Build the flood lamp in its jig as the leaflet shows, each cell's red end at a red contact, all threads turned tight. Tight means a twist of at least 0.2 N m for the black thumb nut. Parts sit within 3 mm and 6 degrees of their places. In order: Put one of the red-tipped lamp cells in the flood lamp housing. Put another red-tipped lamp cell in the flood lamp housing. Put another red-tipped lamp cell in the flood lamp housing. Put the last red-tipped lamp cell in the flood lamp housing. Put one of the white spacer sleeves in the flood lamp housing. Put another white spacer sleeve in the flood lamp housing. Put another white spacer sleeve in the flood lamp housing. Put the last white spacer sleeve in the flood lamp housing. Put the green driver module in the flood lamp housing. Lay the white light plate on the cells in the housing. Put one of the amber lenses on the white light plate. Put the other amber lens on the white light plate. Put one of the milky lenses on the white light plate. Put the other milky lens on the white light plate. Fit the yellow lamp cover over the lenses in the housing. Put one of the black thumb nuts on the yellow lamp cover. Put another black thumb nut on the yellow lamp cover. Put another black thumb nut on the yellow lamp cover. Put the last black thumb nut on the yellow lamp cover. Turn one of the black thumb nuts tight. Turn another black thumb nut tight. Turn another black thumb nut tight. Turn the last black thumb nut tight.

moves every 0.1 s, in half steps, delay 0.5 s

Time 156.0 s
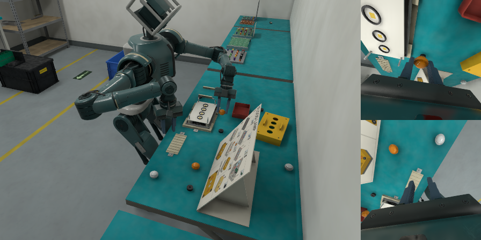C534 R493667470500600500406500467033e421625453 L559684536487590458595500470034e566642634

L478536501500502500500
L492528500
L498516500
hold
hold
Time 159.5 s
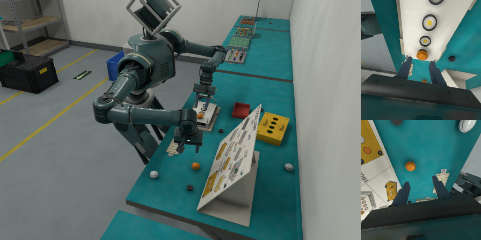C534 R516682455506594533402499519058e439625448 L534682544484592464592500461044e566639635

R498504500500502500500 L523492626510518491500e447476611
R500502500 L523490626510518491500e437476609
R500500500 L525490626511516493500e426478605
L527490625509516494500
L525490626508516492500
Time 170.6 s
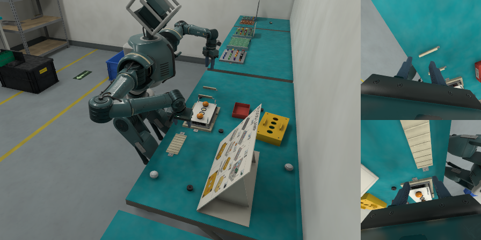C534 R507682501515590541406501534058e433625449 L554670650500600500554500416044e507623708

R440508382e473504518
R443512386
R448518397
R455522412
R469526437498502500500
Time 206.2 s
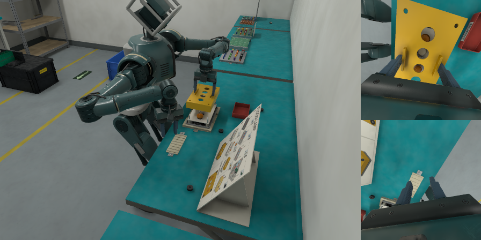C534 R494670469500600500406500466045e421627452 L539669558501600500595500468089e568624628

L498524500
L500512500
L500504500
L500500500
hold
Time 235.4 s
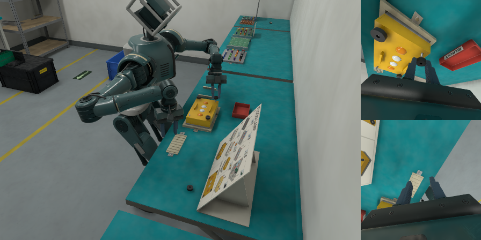C534 R494670469500600500406500466045e421627452 L558684572503590456600500506023e555641670

L500490500
L500486500
L500490500
hold
hold
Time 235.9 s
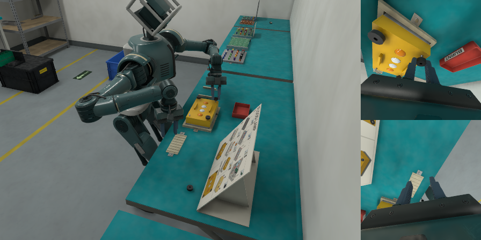C534 R494670469500600500406500466045e421627452 L558685572503590456600500506023e555642670

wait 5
L500506500
L500512500
L500514500
L500510500
hold
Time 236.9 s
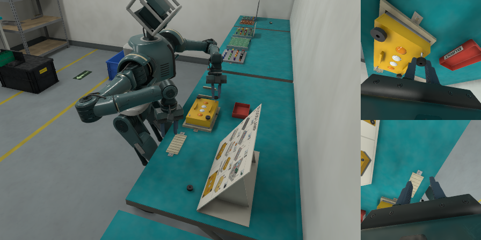C534 R494670469500600500406500466045e421627452 L558683572503590456600500506023e555641670

hold
L500500502
L500494502
L500492502
L500494502
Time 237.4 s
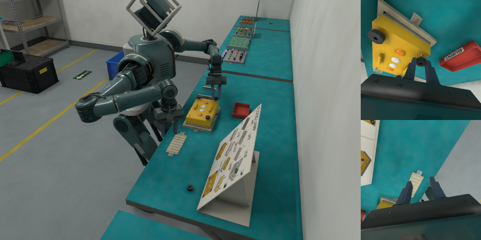C534 R494670469500600500406500466045e421627452 L558685572503590456600500506023e555642670

L500502500
L500508500
L500510500
L500508500
hold
hold
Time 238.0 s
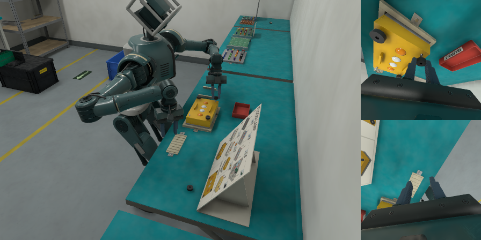C534 R494670469500600500406500466045e421627452 L558684572503590456600500506023e555642671

L500500500
L500496500
L500492498
L499494496
L499502496
L502510498
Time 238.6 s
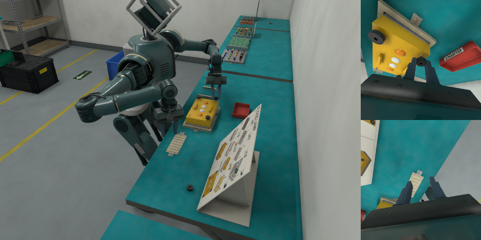C534 R494670469500600500406500466045e421627452 L558685572503590456600500506023e555642671

L500510500e500494502
L500506502e499496504
L500508502e498500502
hold
hold
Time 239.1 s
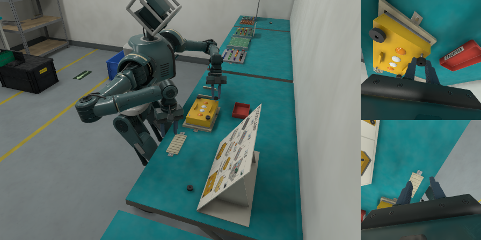C534 R494670469500600500406500466045e421627452 L558684571503590456600500506023e555642670

hold
L500500502
L500494502
L498496500
L498500500
L498508500
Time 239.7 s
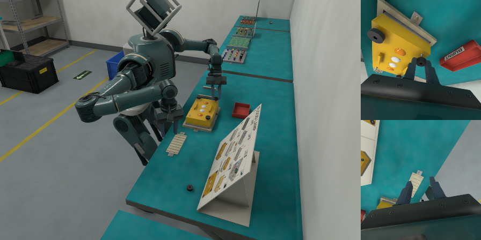C534 R494670469500600500406500466045e421627452 L558685571503590456600500506023e555641670

L500510502
hold
hold
hold
R503504493502502502504 L500504500
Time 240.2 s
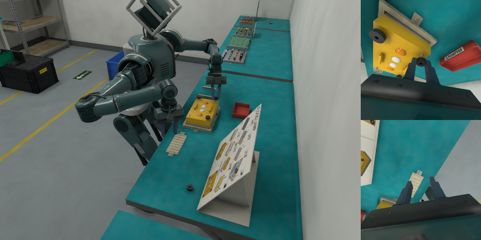C534 R494670469500600500406500466045e421627452 L558685572503590456600500506023e555641670

R507506484504506501500 L500506500
R511512469509514502500 L500506500
R518518455511520504500 L500504500500500500511
R525524437515524503500
R530528425517526502500 L500500500
R533530419517528502500 L500490500
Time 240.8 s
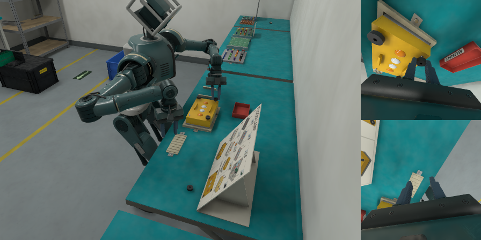C534 R494670468500600501406500467048e421627452 L558686572503590456600500506023e555642671

R536532414516528500500 L498478500
R536532416518530500500 L499470504502506502500
R535530418520532498500 L497468513506516501500
R534528423520532498500 L498468535510526500500
R533530429520532496500 L495470559514536499500
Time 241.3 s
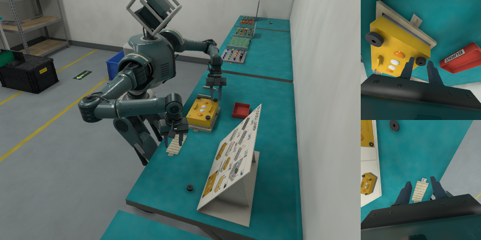C534 R499676455498599513401500484049e425626450 L558687572503590456600500506034e555642671

R528532444518530496500 L494478581518540496500
R524534460515528495500 L493486594520544496500
R516530480511520495500 L494490602518542496500
R510524491505512497500 L495490606517540494500
R506516499503506497500 L494492610517538492500
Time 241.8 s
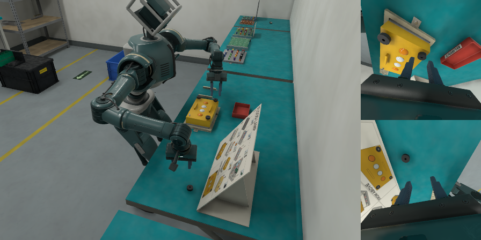C534 R508684432504595530401500513049e438624446 L557680576498592460600500496034e555638672

R502510500502504500500 L494492610515536493500
L497490612512534491500
L497490612512534491500
L499490611512536491500
R500500500 L499492605512536489500
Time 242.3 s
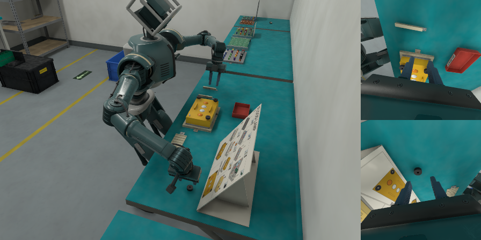C534 R513692423514590540406500534049e447626445 L556675600490597477591500459034e545632685

L498492591512532489500
L498492572510526490500
L499496551506520492500e452492515
L502498534503514495500e469500507
L502498520503508497500
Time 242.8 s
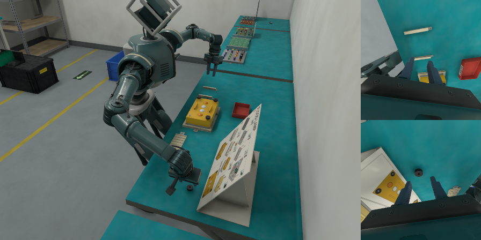C534 R514694423515590541406500535049e447626445 L555672630493599491573499432034e524625700

L500498510502504500500
L499500504
hold
hold
hold
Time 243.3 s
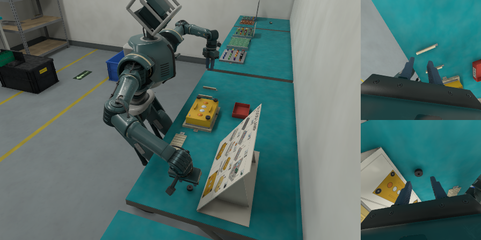C534 R514694423515590541406500535049e447626445 L554671647499600499556499417034e508621706

R503510503
R507520505
R508530506
R508536506
R506534507e514500497
